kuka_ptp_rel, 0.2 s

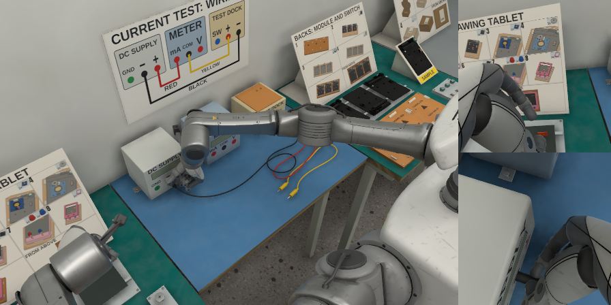R joints 82 -1 -56 40 -122 79 -21, 705 231 40, 36 64 -67, -5 -71 -70, 0, tips 18 40 122, 19 60 123, 7 49 67, -11 47 60. L joints 60 116 -74 103 -65 32 -155, 528 514 203, 13 -36 -92, -93 -36 1, 11, tips 16 -31 122, 18 -70 124, 7 -47 80, -11 -44 72. Torso joints 612. Base. Camera -11 566 951, 55 -44 -71, -64 -77 -3

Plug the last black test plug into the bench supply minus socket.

R: PTP_REL {A1 -0.36, A2 0.65, A3 -0.49, A4 2.49, A5 -0.06, A6 0.72, A7 1.62}
R: GRIP(0.3)
L: PTP_REL {A1 0.01, A2 0.35, A3 -0.09, A4 0.30, A5 0.19, A6 -0.17, A7 -0.15}
L: GRIP(11.2)
SET_base({forward 0.4, left 0.1, turn_left -0.02})
